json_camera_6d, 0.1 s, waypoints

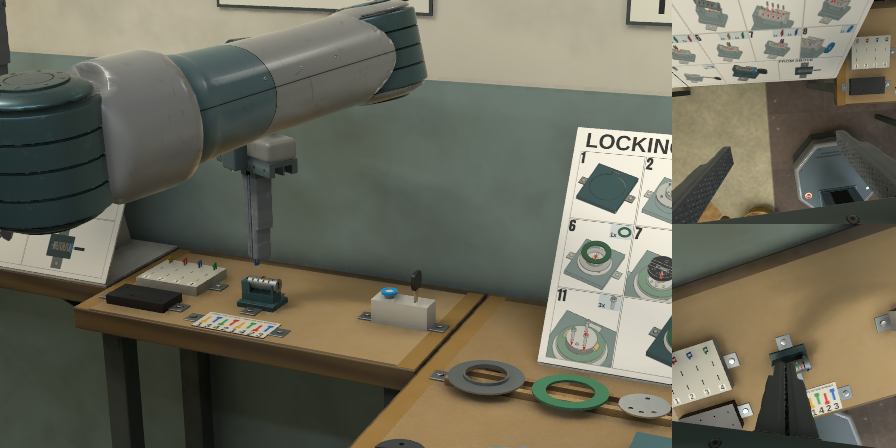R -107 34 1561, 2 95 31, 62 23 -75, 1. L -520 -191 1544, 2 95 31, 94 9 -34, 128. Camera 590, -2 -95 -31
{"right": {"position": [-0.107, 0.034, 1.561], "rotation": [0.784, -0.203, 0.586, 0.620, 0.231, -0.750], "gripper": 0.001}, "left": {"position": [-0.520, -0.191, 1.544], "rotation": [0.348, -0.292, 0.891, 0.937, 0.090, -0.337], "gripper": 0.128}}

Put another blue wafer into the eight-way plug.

{"right": {"position": [-0.084, 0.050, 1.550], "rotation": [0.437, -0.278, 0.855, 0.899, 0.114, -0.423], "gripper": 0.000}, "left": {"position": [-0.519, -0.192, 1.544], "rotation": [0.348, -0.293, 0.890, 0.937, 0.089, -0.337], "gripper": 0.128}}
